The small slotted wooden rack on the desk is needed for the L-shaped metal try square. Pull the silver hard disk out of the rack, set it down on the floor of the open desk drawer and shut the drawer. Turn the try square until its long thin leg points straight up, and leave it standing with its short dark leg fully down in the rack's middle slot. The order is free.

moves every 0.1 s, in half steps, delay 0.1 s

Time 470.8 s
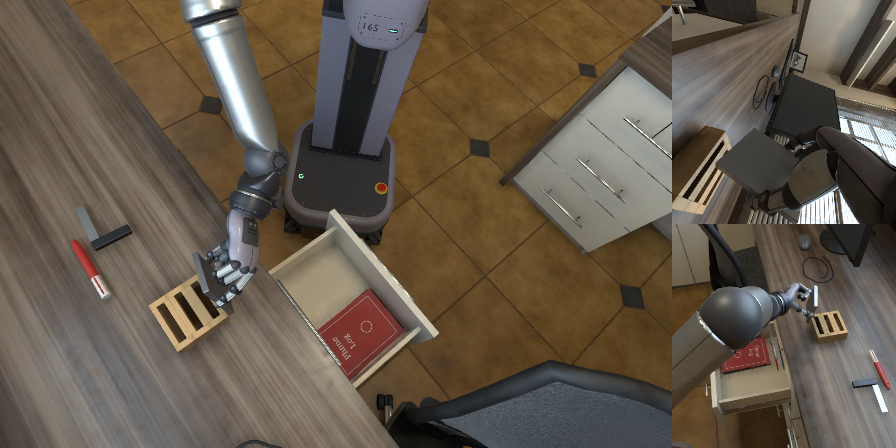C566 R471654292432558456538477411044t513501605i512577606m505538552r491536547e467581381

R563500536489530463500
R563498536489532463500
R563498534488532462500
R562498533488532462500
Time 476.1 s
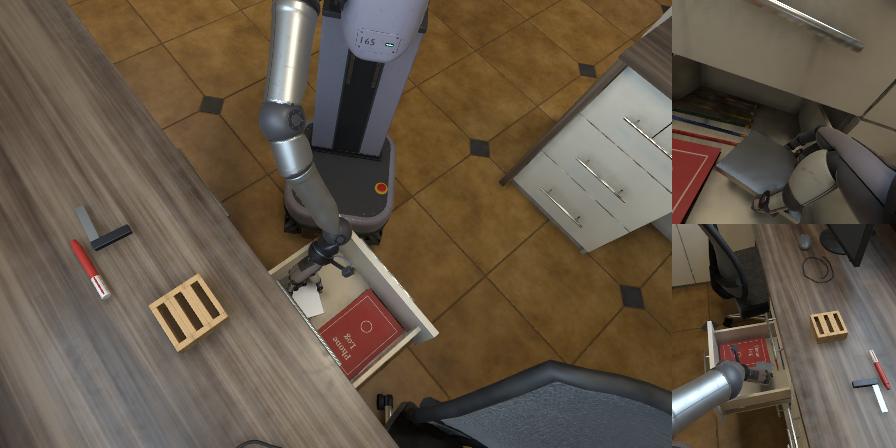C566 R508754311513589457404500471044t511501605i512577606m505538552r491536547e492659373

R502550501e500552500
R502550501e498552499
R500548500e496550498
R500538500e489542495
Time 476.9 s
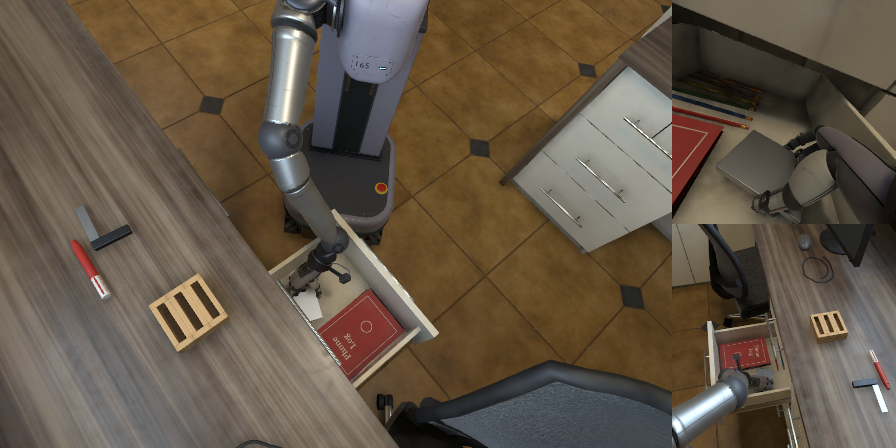C566 R508767311513589457404500471044t511501605i512577606m505538552r491536547e491673372

hold
hold
hold
R501502503
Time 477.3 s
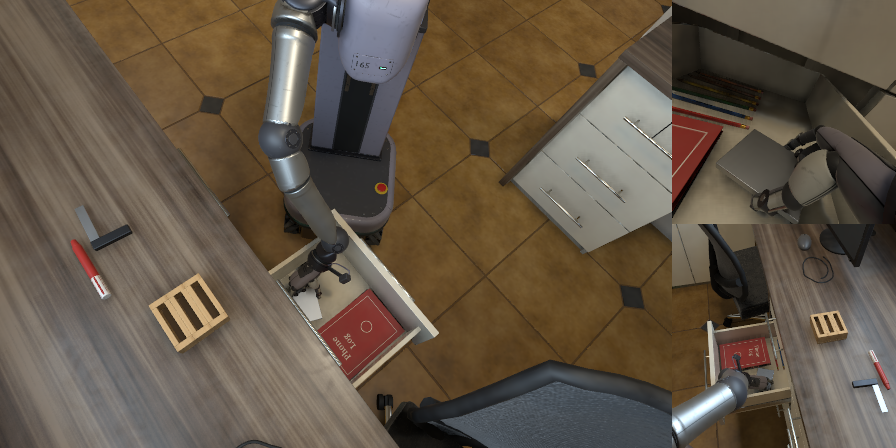C566 R508767311513589457404500471044t513502605i512577606m505538552r491536547e491673372

R501504503
R501508503
R502510501t501533496
R502512501
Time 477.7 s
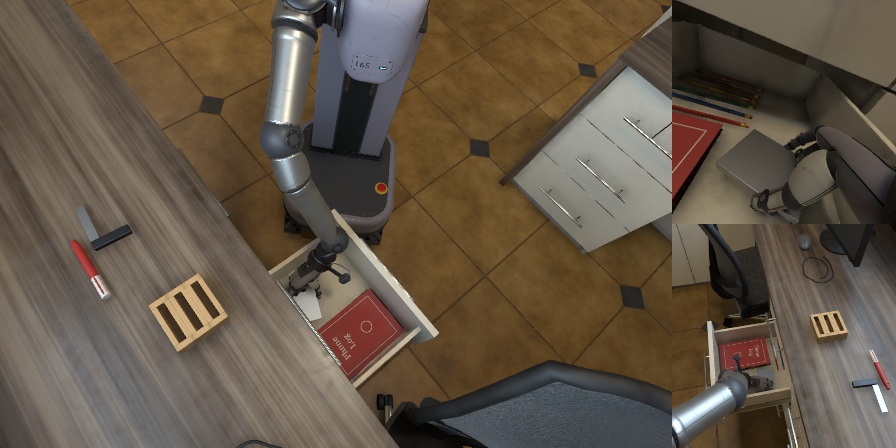C566 R508768311513589457404500471044t514502605i512577606m505538552r491536547e491674373

R502512501
R502512501
R501510503
R499510502
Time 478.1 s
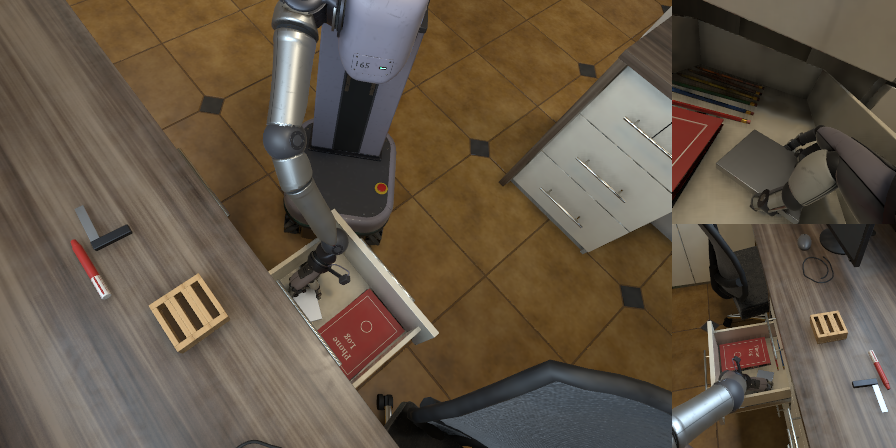C566 R508770311513589457404500471044t513502605i512577606m505538552r491536547e493675374

R499510502500502500500t500533496i504467496
R500498500500500500500
hold
hold
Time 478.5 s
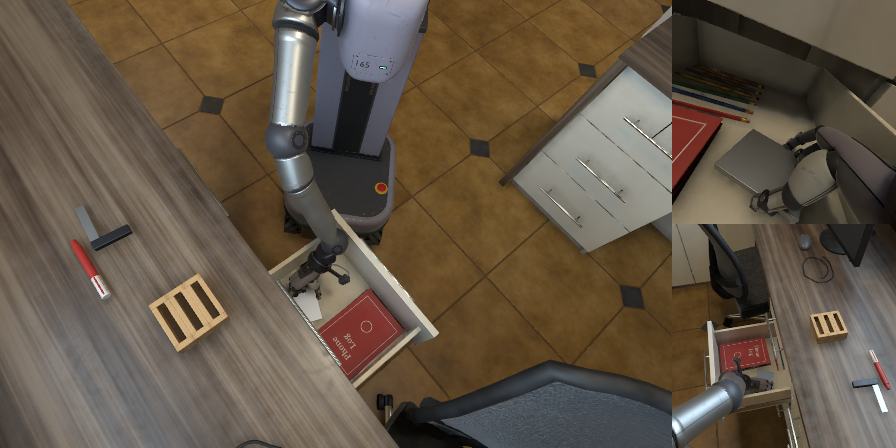C566 R508771311513589457404500472044t513501605i514577606m505538552r491536547e494676374

hold
hold
hold
Rt502530497i501470497
R500500500502502501500t500514500i500486500
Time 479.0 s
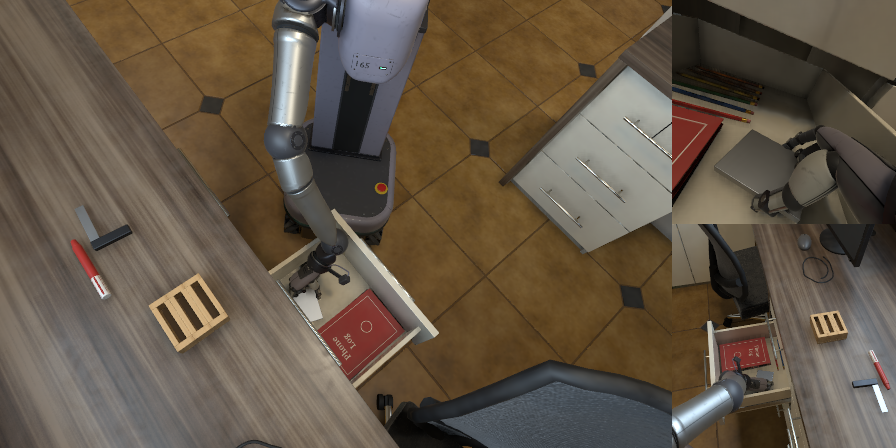C566 R508771311513589457404500471044t512501605i514577606m505538552r491536547e493676374

Rt500499500i500501500
Rt500498500i500502500
Rt500497500i500503500
Rt500497500i500503500
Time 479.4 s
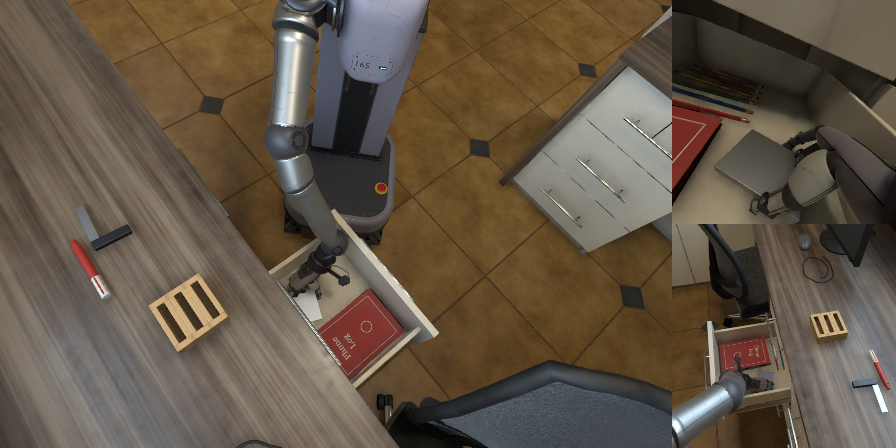C566 R508771311513590458404500472048t512499605i514580606m505538552r491536547e494676374

Rt500494499i500506499m500499503r500499503
Rt500493499m500500505r500499504
Ri499504499m500500505r500499504
Rm500500505r500499504
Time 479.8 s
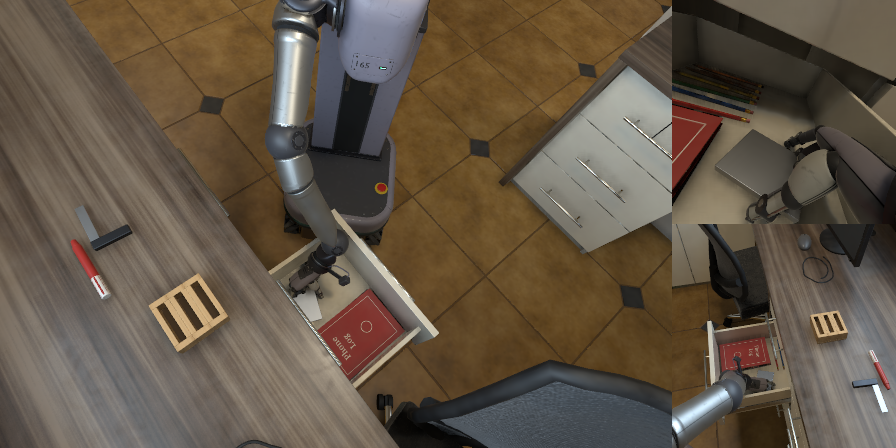C566 R508771311512590458404500472057t512492604i514586605m505537556r491535550e494676374

Rm500500504r500499504
Rm500499504r500499504
hold
R502484501
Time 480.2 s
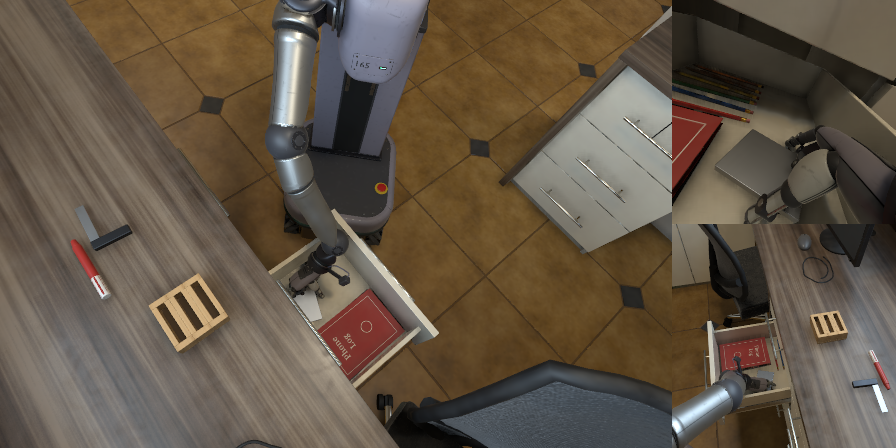C566 R508771311512590457404500472059t512491604i513588604m505537561r492534555e494676374

R502466501
R504434502500498500500
R508406506501494503500
R513380509503492504500
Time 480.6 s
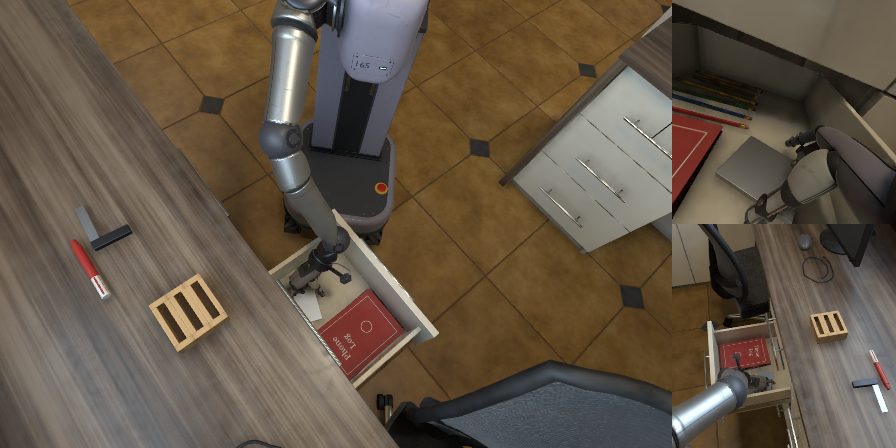C566 R509765311513590458404500472059t512491604i513588604m505536562r492534555e491672372

R517366511504490504500
R521362515506488505500
R529366519508486506500
R542382528510484507500e478418491
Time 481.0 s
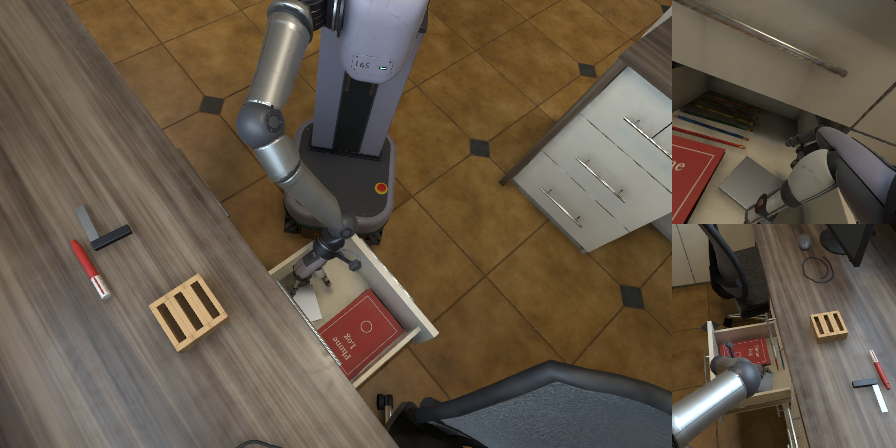C566 R511744313513591460406499466059t512491604i513588604m505536562r492534556e482656367

R560402537512482508500e497436492
R581430548513478509500e521460490
R601456557512476511500
R614478566514474512500
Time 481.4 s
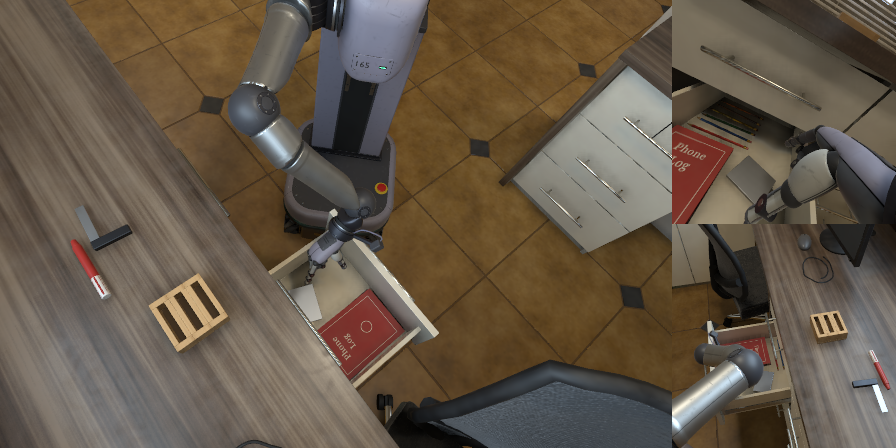C566 R521729319513594467410497456059t512491604i513588604m505536562r492534556e481644366

R623490571514474512500
R629496574515472510500
R630498575515472510500
R630498576517470511500
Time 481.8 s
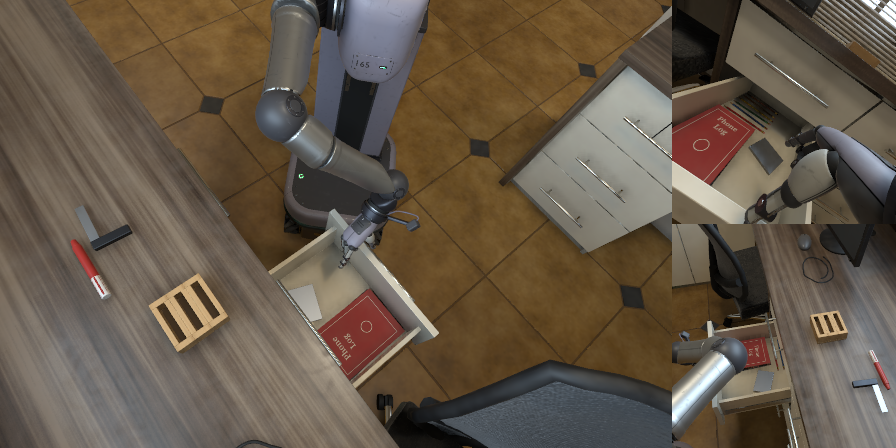C566 R541727331511597477418496443059t512491604i513588604m505536562r492534556e492644364

R628500575516470513500
R621508572516472513500
R613518566514474512500
R592542553513476509500e572554523
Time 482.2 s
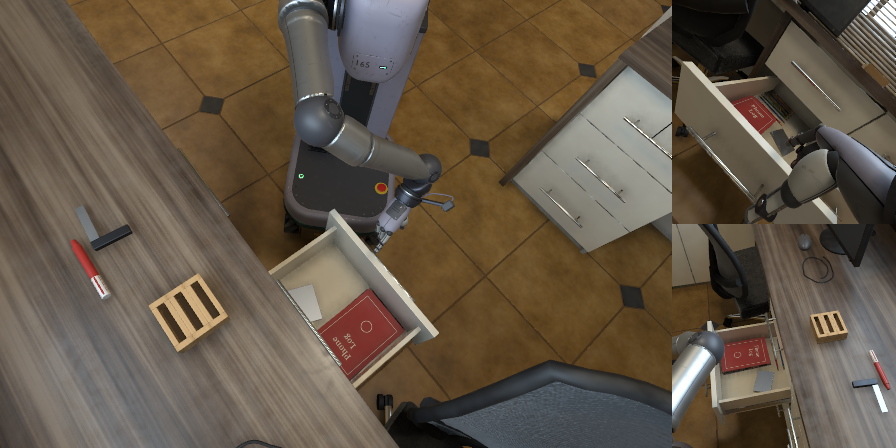C566 R561728343507599487429496430059t512491604i513588604m505536562r492534556e509646364

R570566540512476508500e551580528
R544596524510478507500e526606533
R523616512510480507500e515614541
R505626503508484506500e505614547
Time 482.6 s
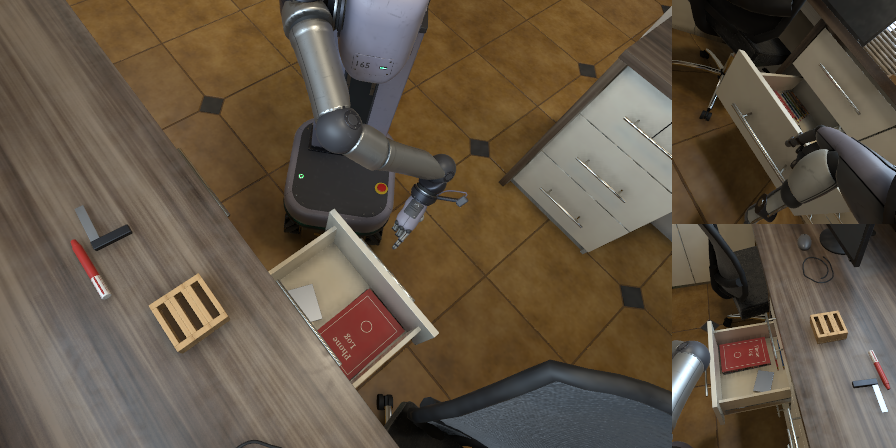C566 R572739349503600495438498421059t512491604i513588604m505536562r492534556e519657368

R491626496508486506500e503598548
R479608487504488504500e500572540
R470586480505490503500
R458556468
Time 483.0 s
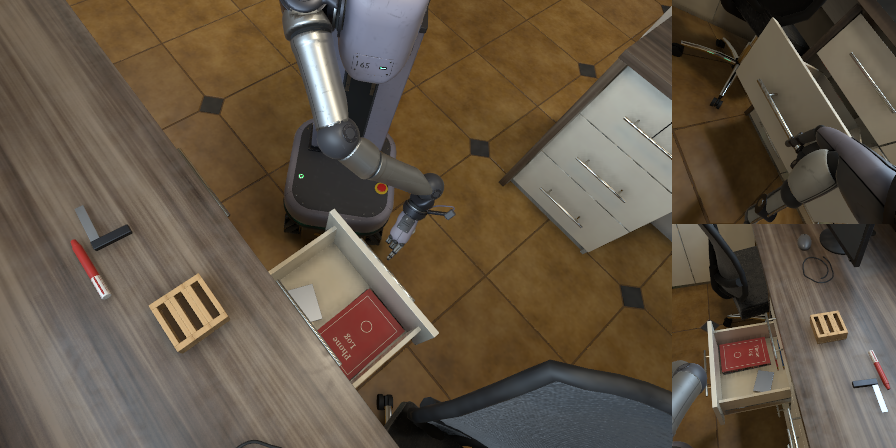C566 R571758348500600500445500417059t512491604i513588604m505536562r492534556e521674376

R447532458
R433514446500502500500
R420504437497506501500
R407500426499510502500i499506498
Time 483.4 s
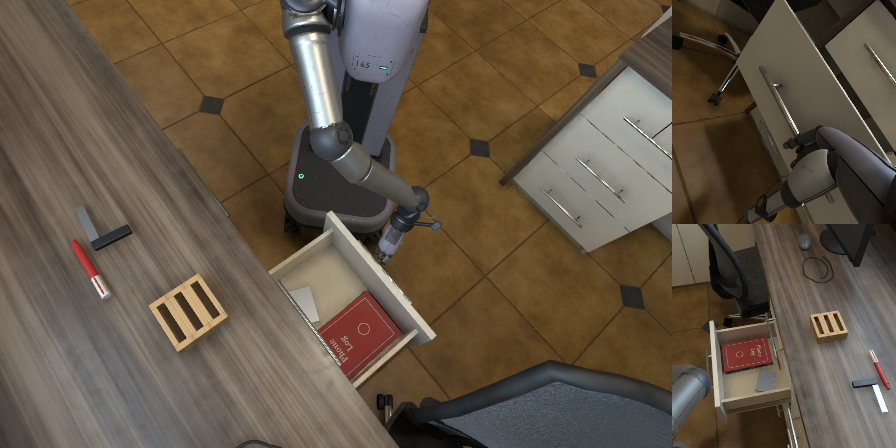C566 R563764342500600501446501416056t512491604i514583606m505536562r492534556e517676376

R404498425500512500500i498506498
R400496423500512500500i498506498
R398496422500514500500i498506497
R396496421498514499500
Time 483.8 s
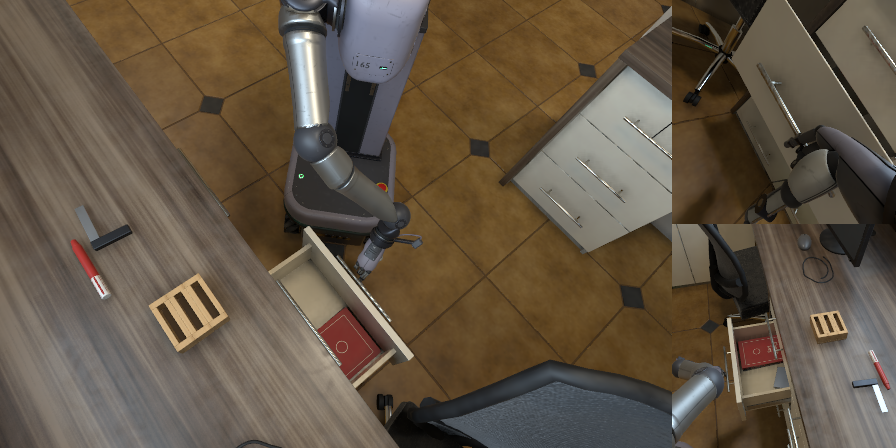C566 R549764331500600501442501418058t512491604i513586605m505536562r492534556e509674373

R398496422498514499500i498506497
R400496423498512499500
R402496424499512502500i498508497
R406496428499510502500
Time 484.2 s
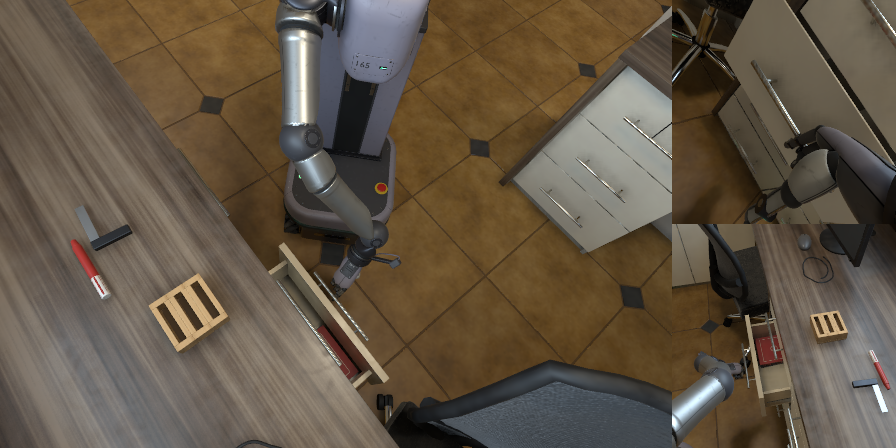C566 R533764318500600501437501422058t512491604i513585605m505536562r492534556e501672371

R412496434499510502500i498508497
R426494443i499507497
R440494454
R456494467498502499500i499504498
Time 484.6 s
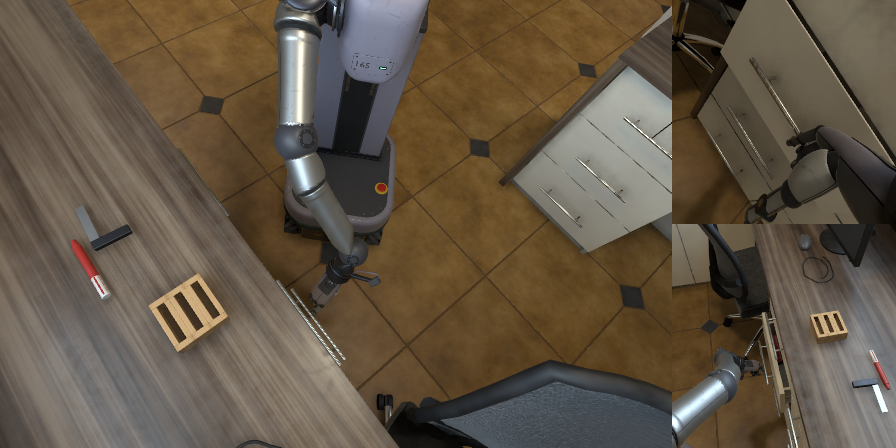C566 R520764308499600501434500425060t512491604i512590603m505536562r492534556e499672371

R470496476i499503499
R480496486
Ri500503499
Ri500502499
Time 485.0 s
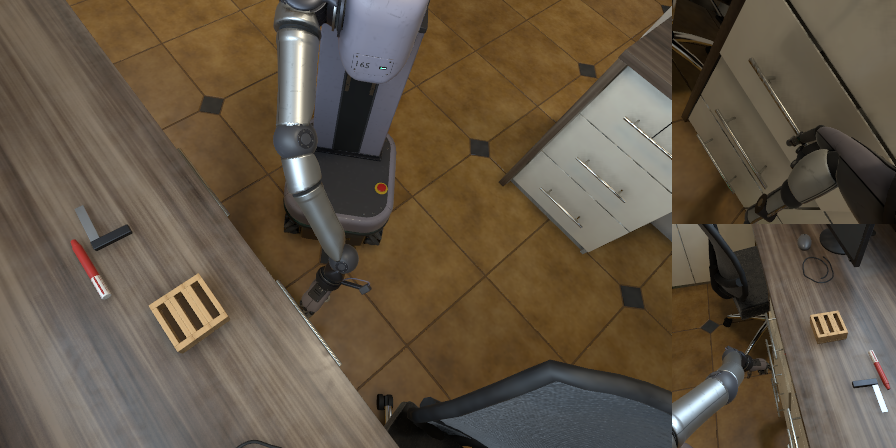C566 R515764304500600501433500426061t512491604i512591603m505536562r492534556e498673372

Ri501497501
Ri501496502
hold
hold
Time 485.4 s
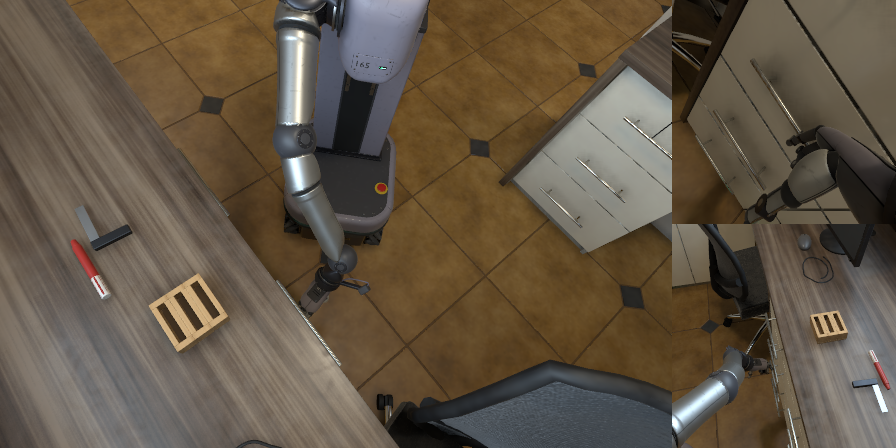C566 R514764304500600501433500426060t512490604i513589604m505536562r492534556e498673372

R501500498
R497500496
R494498495
R490498493
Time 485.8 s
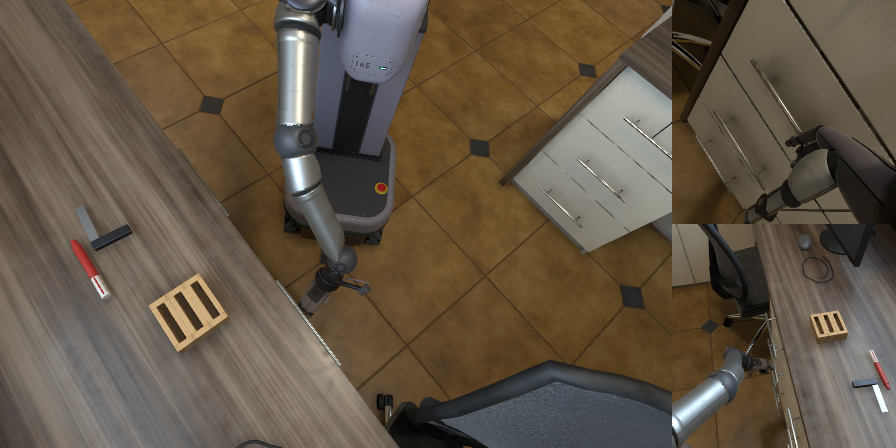C566 R514764304500600501433500426059t512491604i513588604m505536562r492534556e499673372

R488498492
R489498490
R489498490
R488498489
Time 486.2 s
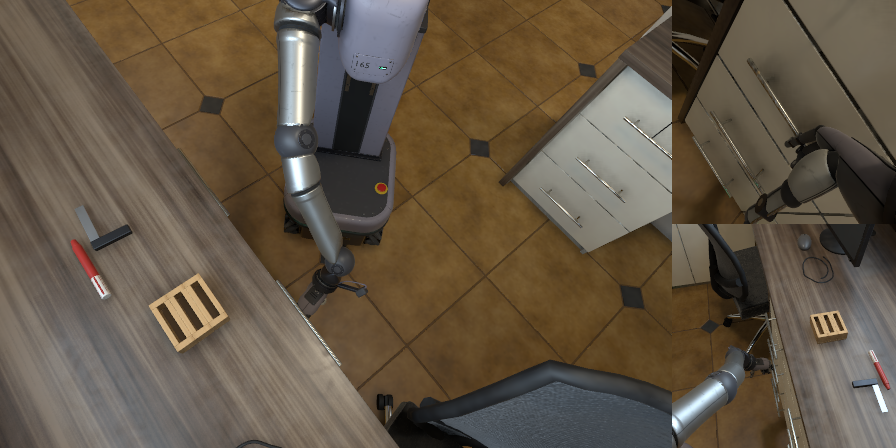C566 R513764302500600501433500425058t512491604i513585605m505536562r492534556e499673372

R487498491498500499500
R501498503500500500500i500506498
Ri500509497
Ri499510497
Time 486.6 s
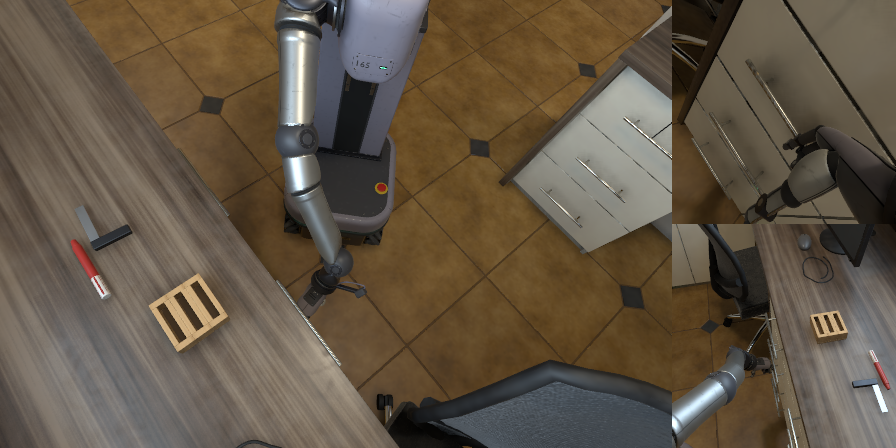C566 R512764302500600500434500425056t512491604i513582606m505536562r492534556e499674372

Ri499509497
hold
hold
R512476513t500499500i499508497
R528454525i500508497
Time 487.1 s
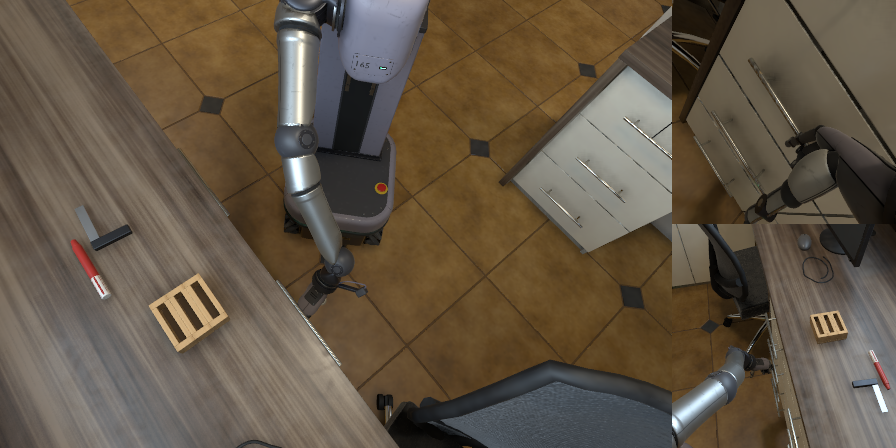C566 R513764303500600501434501425059t512491604i513588604m505536562r492534556e499673372

R536420531496502498500
R536394531i500502499
R528372525495502497500i500497502
R520362519496502496500i500495502
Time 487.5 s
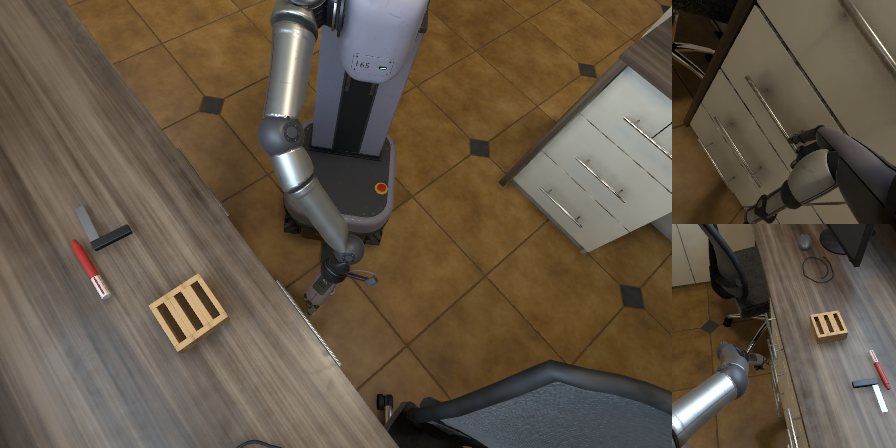C566 R518752307501600499433500426063t512490603i513594602m505536562r492534556e492665368

R512356513494504495500e439410492
R505352507494504495500
R503350504494504495500
R501350503496504496500
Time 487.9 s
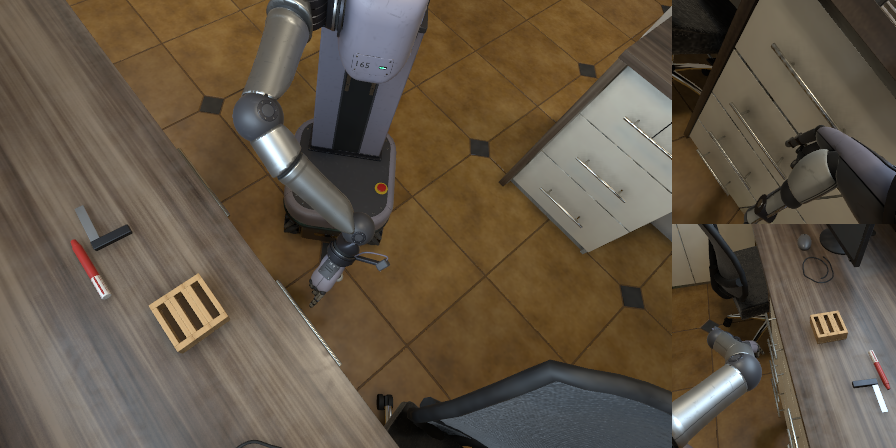C566 R520729308503600495432499427060t512490603i513587604m505536562r492534556e482650366

R500350504496504496500
R500350504496502496500e461424516
R500352504494502495500
R500352504494504495500
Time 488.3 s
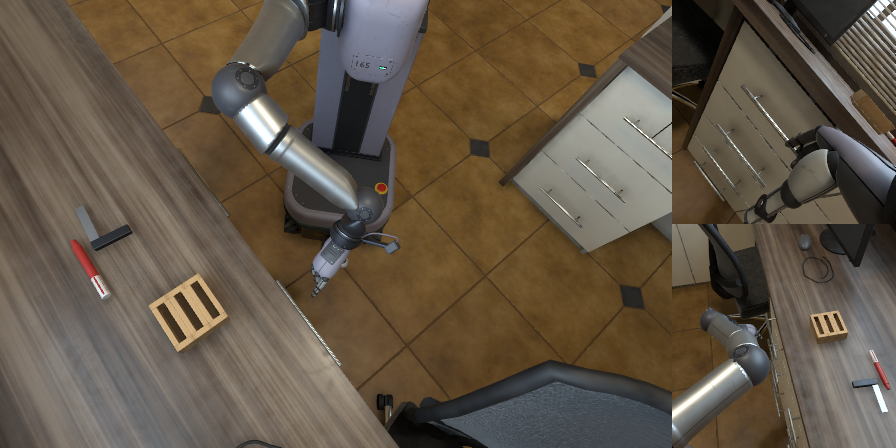C566 R520705309506600492431499428059t512490603i513587604m505536562r492534556e475636368

R500354504494504495500
R497356505494504495500
R486368506494504495500
R470382507492504494500e461456534
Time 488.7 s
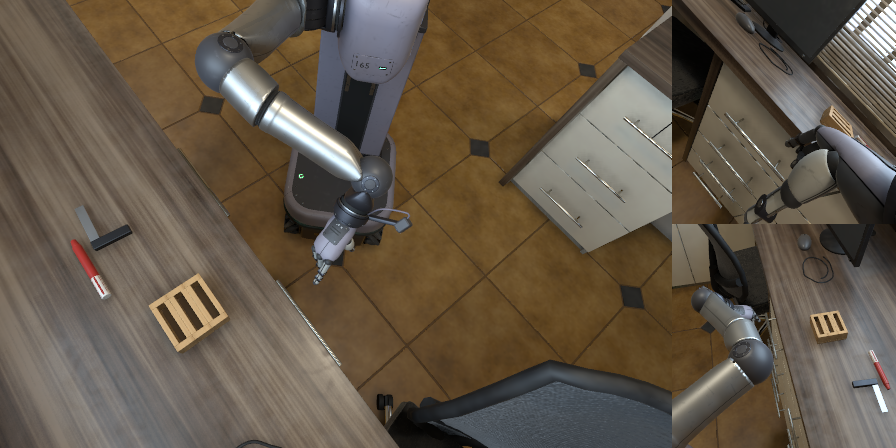C566 R519682309509599488429498430059t512490603i513587604m505536562r492534556e470624371

R443410512491504491500
R419434515489504490500
R392462519489506490500
R375478522488506489500
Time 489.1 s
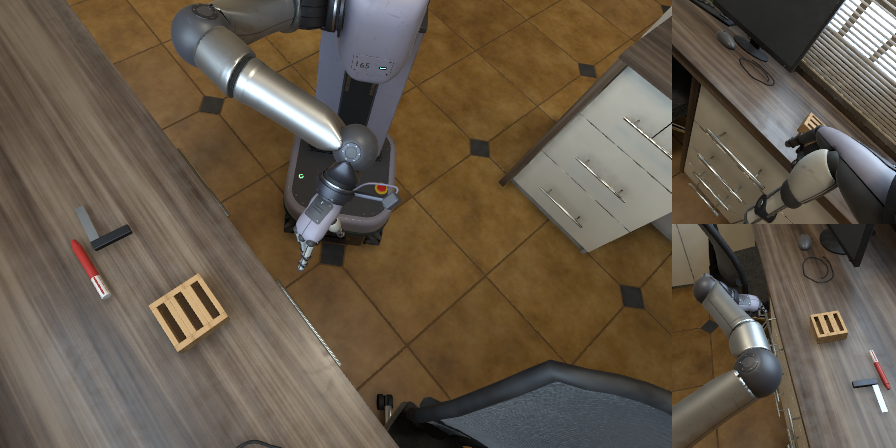C566 R510667311514598483427498431059t512490603i513587604m505536562r492534556e462618378

R363490523488508489500
R358496525488508489500
R356498524488508489500e413542606
R356498524488508489500
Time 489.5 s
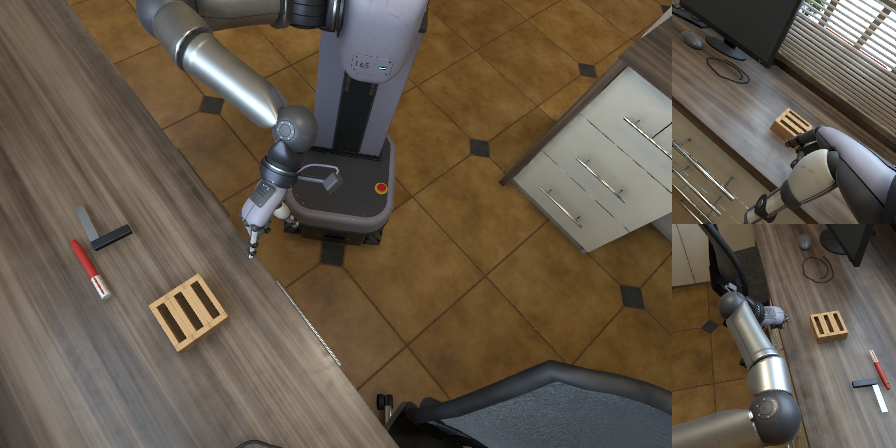C566 R488665314519595475424498435059t512490603i513587604m505536562r492534556e446621393

R356498524486508488500
R355498526486508488500
R355498526486506488500
R355498526488506489500
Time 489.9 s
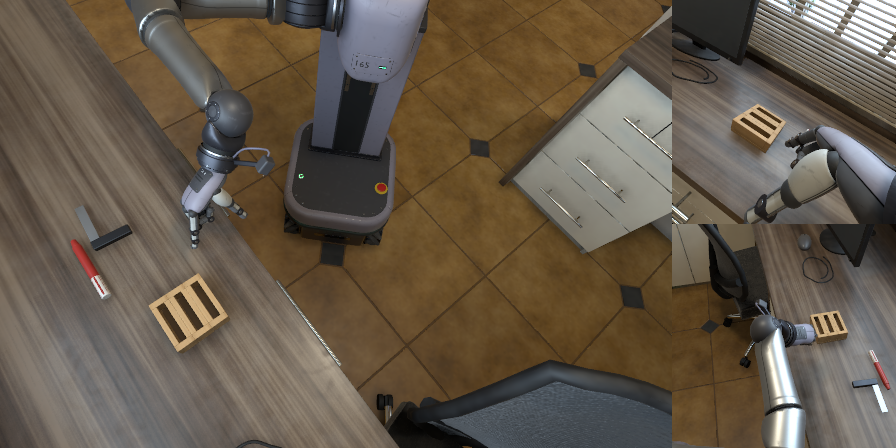C566 R464665318524591467422498438059t512490603i513587604m505536562r492534556e434628410

R356500524488508489500
R356502524487508491500
R356508524487508491500
R360514524488506492500
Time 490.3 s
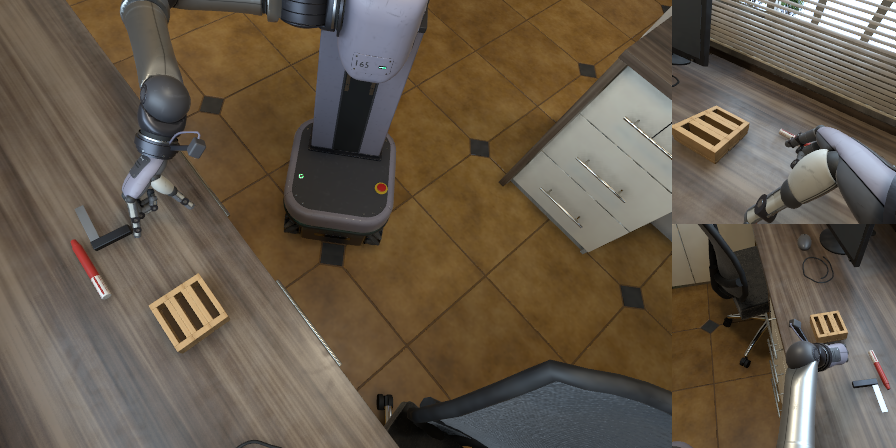C566 R441665321528587459419499441059t512490603i513587604m505536562r492534556e430634425

R373522521490506493500
R391526517492504494500
R418526512
R441520511496502498500
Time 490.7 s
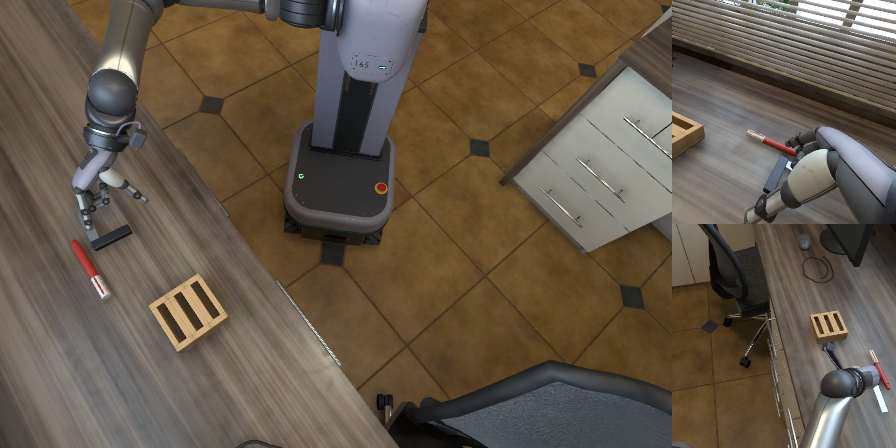C566 R420668324531583454418499443059t512490603i513587604m505536562r492534556e430638433

R468512506
R485504504
hold
hold
